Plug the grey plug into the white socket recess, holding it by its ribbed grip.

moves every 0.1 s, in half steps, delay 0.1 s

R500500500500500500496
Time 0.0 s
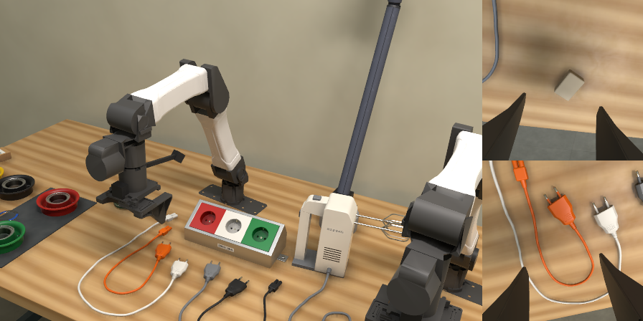C527 R452661486500600499582499443075 L575660403499600500583501444075

R511506493502500500500
R530516483504498500493
R557528470508494499500
R582538459510488497496
R597542451512486497500
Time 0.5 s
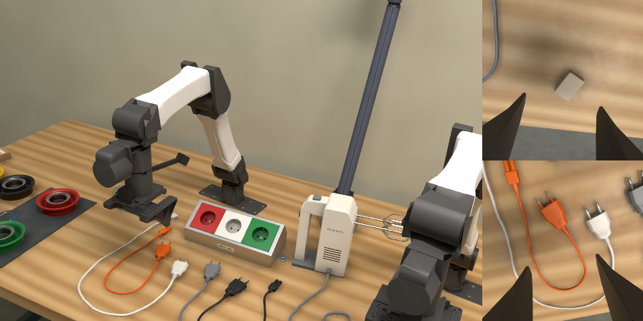C527 R457663484501600501585500447064 L575660403499600500583501444075

R605542448511484493496
R607544448513480492500
R607548450515478490496
R598552457519472490500
R581560467521466490497
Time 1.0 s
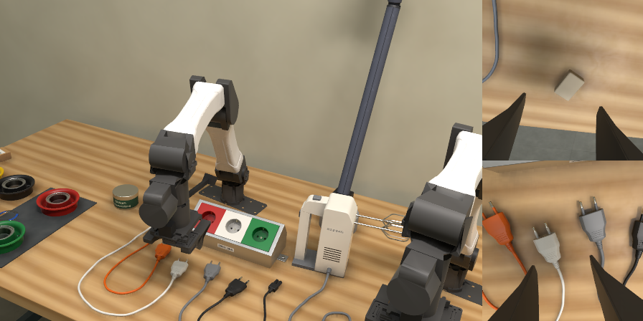C527 R477671474504599510592500460056 L575660403499600500583501444075

R560556477519466490500
R539544490515472492500
R522528496
hold
hold
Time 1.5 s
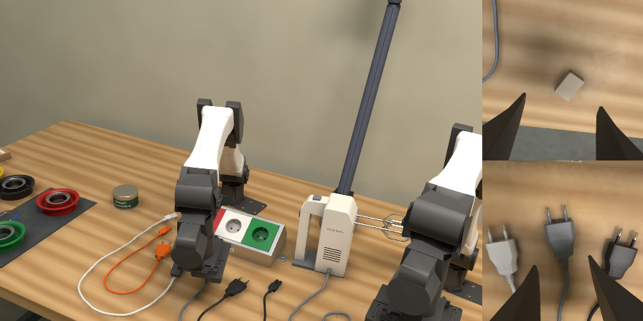C527 R487680470505598520597499476053 L575660403499600500583501444075

hold
R502504504504500498489
R503516508508508499500
R501532510514516498500
R503544510518516498500
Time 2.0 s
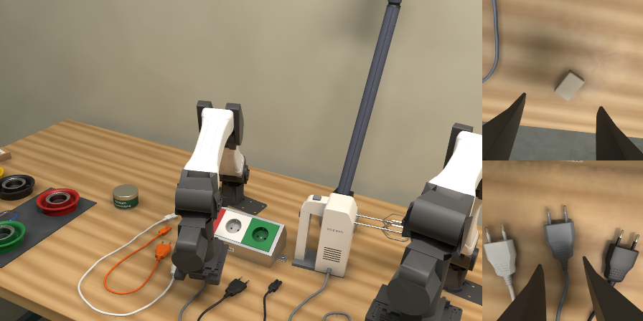C527 R487681470506597522597500476042 L575660403499600500583501444075

R503548508518514498500
R504540504514510498500
R504526504
R504514502
hold
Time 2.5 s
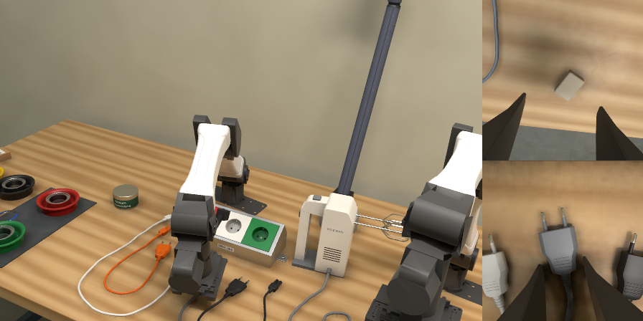C527 R487689471507595529596502471042 L575660403499600500583501444075

hold
R504506502504502498460
R502506502502502498460
R502506502502502498471
hold
R502500496494504503500
R499488490483506508500
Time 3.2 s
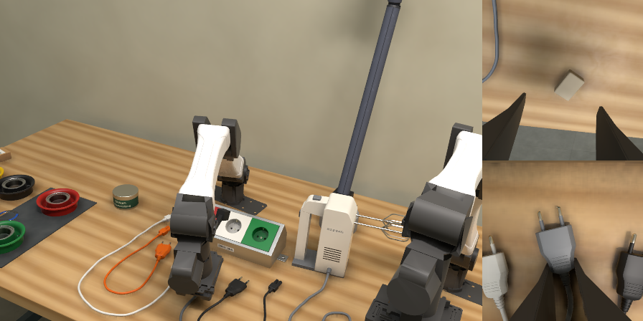C527 R487689471508595530595502470024 L575660403499600500583501444075

R498470484470508515500
R498446482456512519500
R496434486450514522500
R497432494448516522500
R498438502448516522500
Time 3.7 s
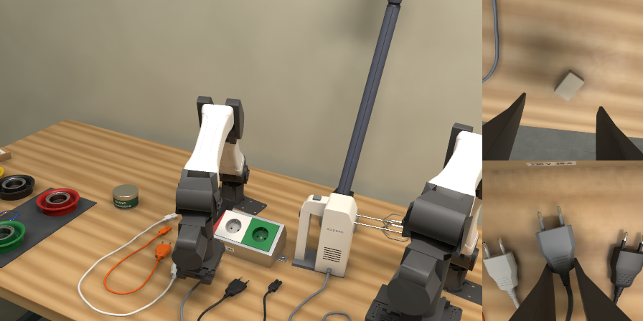C527 R488682472503599516594502467024 L575660403499600500583501444075

R501442510448518522500
R502446516450518522500
R504448520450518522500
R504450520450520522500
R504452522448520522500
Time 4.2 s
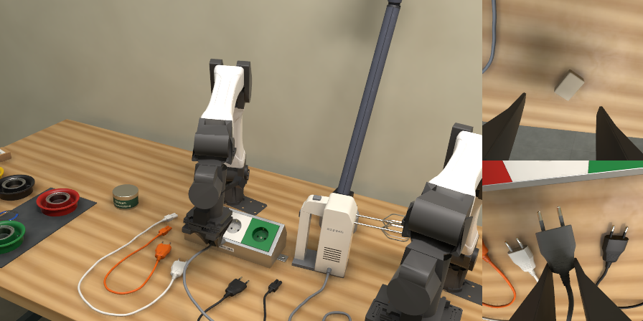C527 R489670478492599487591502459024 L575660403499600500583501444075

R507456527448520522500
R512464537450518522500
R516474538456512519500
R516488536467508514500
R511496523
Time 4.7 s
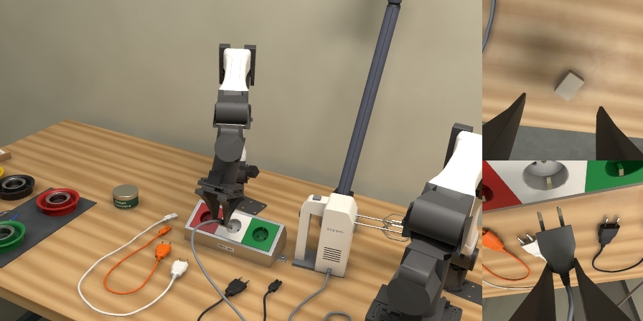C527 R493662488480589460588498452024 L575660403499600500583501444075

R505498508487504506500
hold
hold
hold
R495494491486506504500
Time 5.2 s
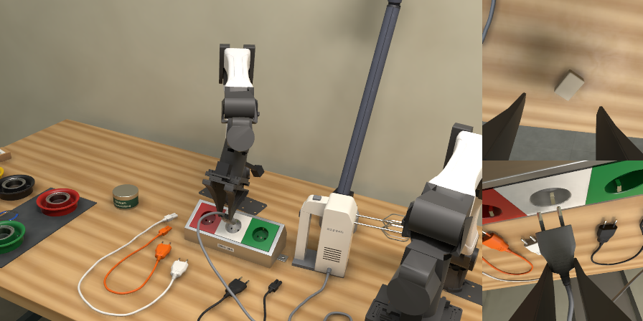C527 R495662491478586455588498452024 L575660403499600500583501444075

R495490489477508507500
R495490491469510508500
R497488492467510508500
R497488492469510508500
R499490494472508505500
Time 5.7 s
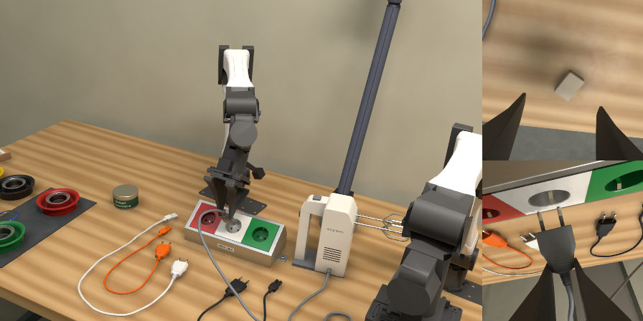C527 R495662492475581448587495451024 L575660403499600500583501444075

R502500498
R502510502
R502514502492504501500
R500510500
R500502496
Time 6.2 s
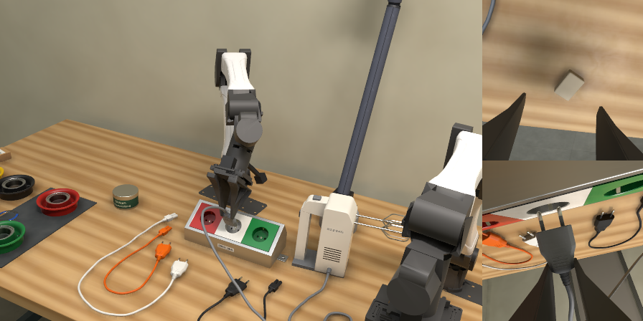C527 R496663494473576441586492450024 L575660403499600500583501444075

hold
R499496494496502500500
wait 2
R502502498498500502500
R506506499
R506510501500498502500
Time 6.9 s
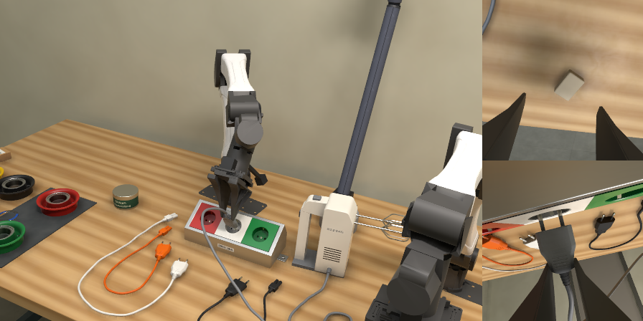C527 R496664494473576440586492450024 L575660403499600500583501444075

R504510500502500502500
R502510500502500502500
R502512502504500502500
R501514506506500499500
R501518512508502499500
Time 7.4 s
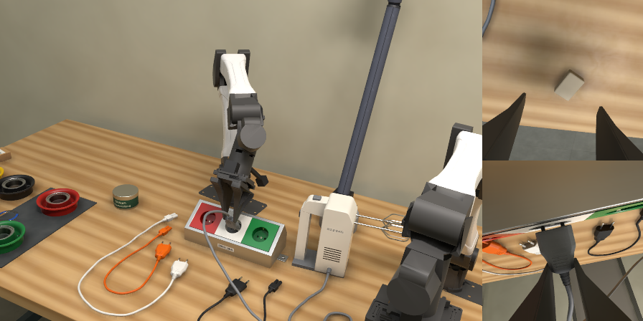C527 R498667495474577442587494452024 L575660403499600500583501444075

R500520522508502497500
R502522534510504497500
R502518532
hold
hold
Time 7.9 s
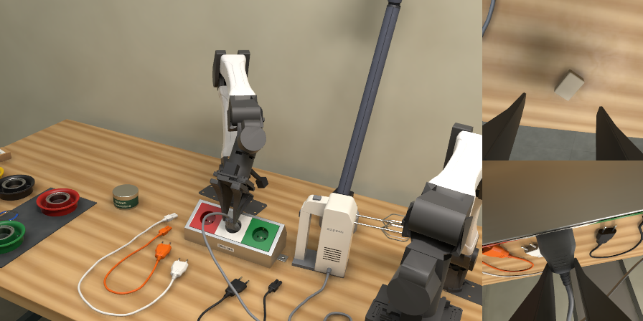C527 R497668496473577442587494451024 L575660403499600500583501444075

hold
R508518539525498491508
R513520549538494484500
R516518553550494478500
R518518554557492473500
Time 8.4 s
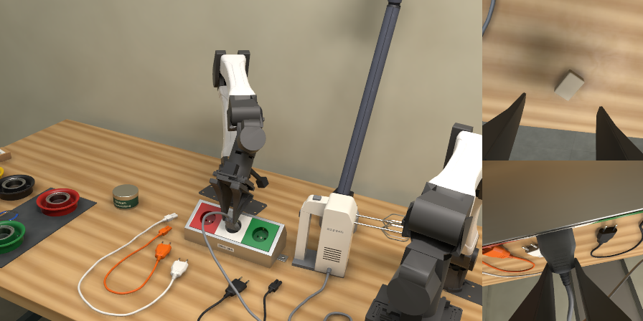C527 R497668496473578444586493450024 L575660403499600500583501444075

R518516554559494473500
R518512554559494471500
R518510554559496471500
R518506550557496472500
R515504543551498474500
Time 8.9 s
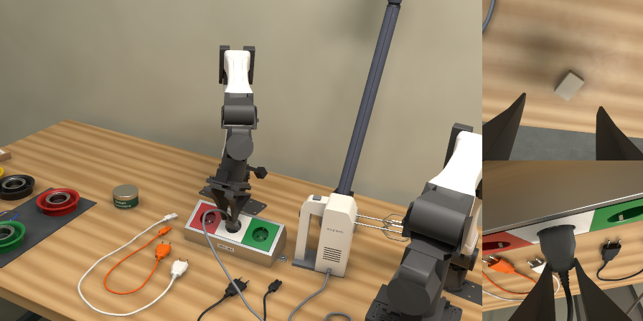C527 R497668497483592464586495449025 L575660403499600500583501444075

R512502535544498479500
R512502533534498482500
hold
R511500531519498490500
hold
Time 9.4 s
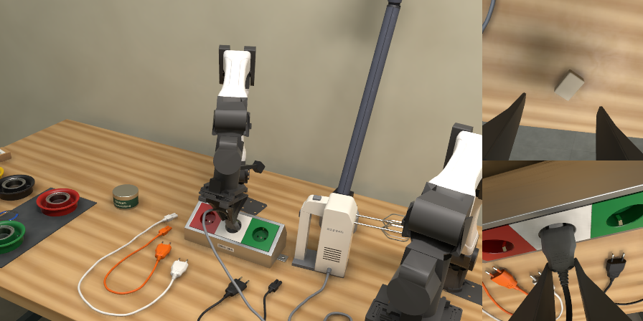C527 R497668497491598481585497448024 L575660403499600500583501444075

hold
hold
R513506543520496496490
R516512557526494497500
R520518572532494494500
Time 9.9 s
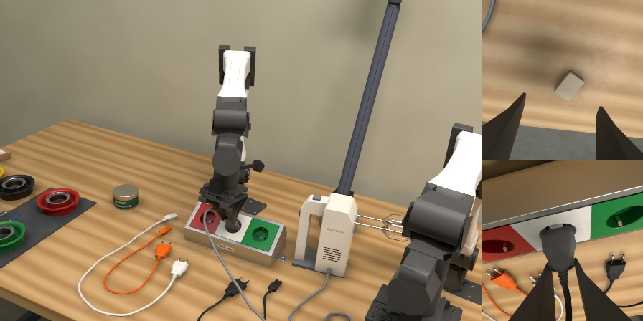C527 R497668498492598482585497448024 L575660403499600500583501444075

R524520586537498492500
R526520604545500489500
R529516619551500488500
R533514637561500485500
R533508651566500483500
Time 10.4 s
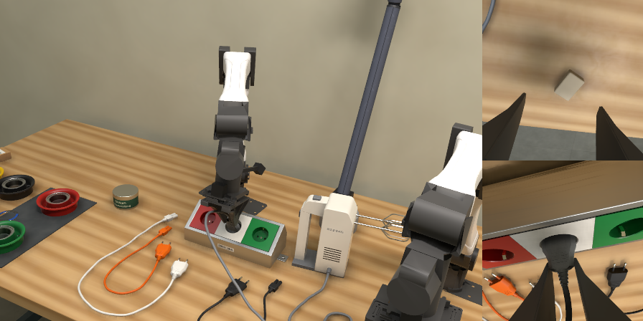C527 R498672499491598484586499450024 L575660403499600500583501444075

R533504651568502482500
R532504645566502483500
R530500627557502484500
R528500606547502487500
R523498584537502490500
R517496561527502493500
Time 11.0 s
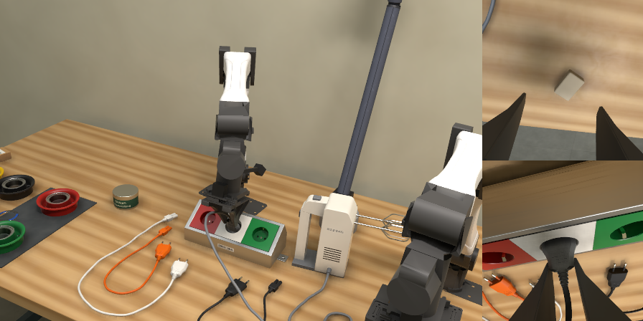C527 R498672500491598484586500450024 L575660403499600500583501444075

R512496539519502494500
R508494517508504495500
R502494498500504498500
R496490480490504501500
R495490476488504501500
R498492480490504501500
R501496492496502498500
R502498502502502498500
R503498506
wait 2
R504498504502502498521
hold
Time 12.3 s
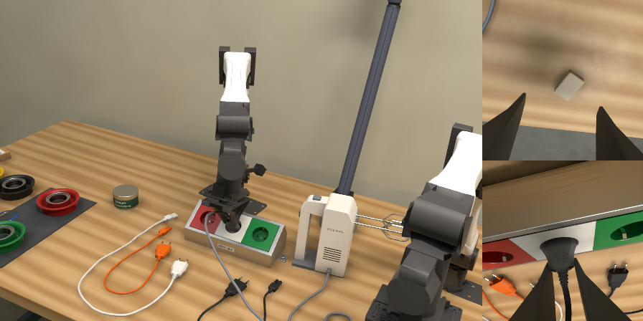C527 R498671498490598481586499449035 L575660403499600500583501444075

hold
hold
R503488512504502498500
R507468529510502499500
R511434541512502499500
R513400547
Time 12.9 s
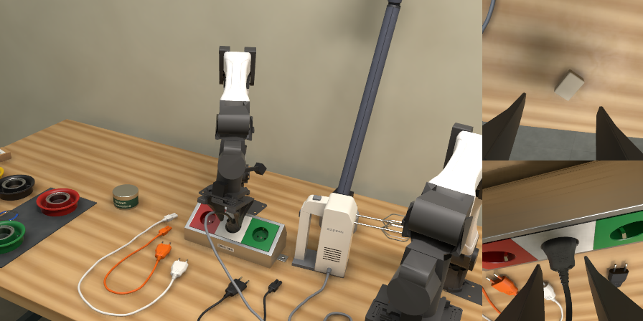C527 R498670499490598482586499449045 L575660403499600500583501444075

R513386543510502499500
R509394529504502498500
R507422523504502500500
R504454520504502500500
hold
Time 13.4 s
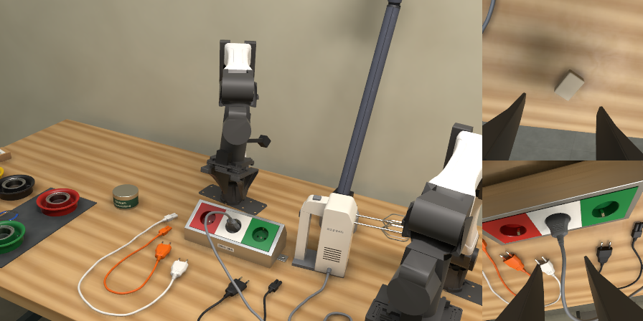C527 R500650501490597480586498449045 L575660403499600500583501444075

hold
hold
hold
hold
hold
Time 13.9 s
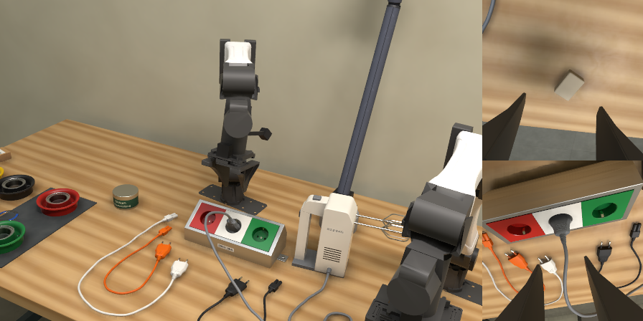C527 R500649503490598482586499449045 L575660403499600500583501444075

hold
hold
hold
hold
hold
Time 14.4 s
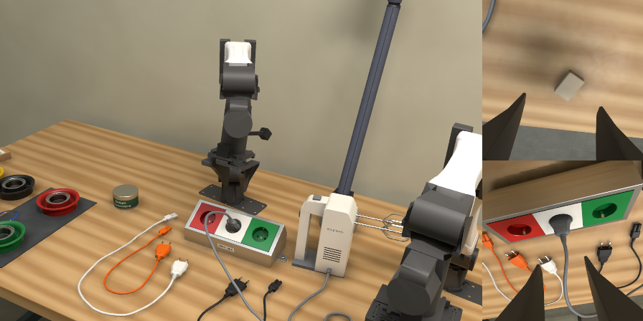C527 R500649503490598482586499449045 L575660403499600500583501444075

hold
hold
hold
hold
hold
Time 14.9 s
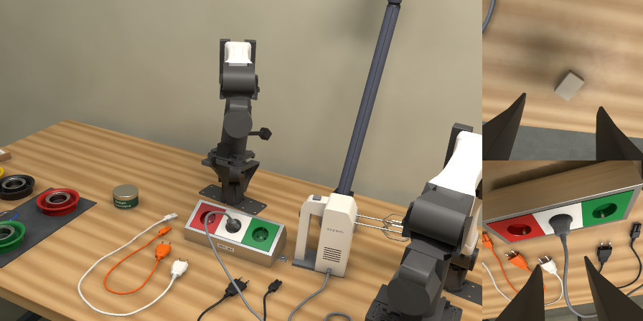C527 R500649503490598482586499449045 L575660403499600500583501444075

done
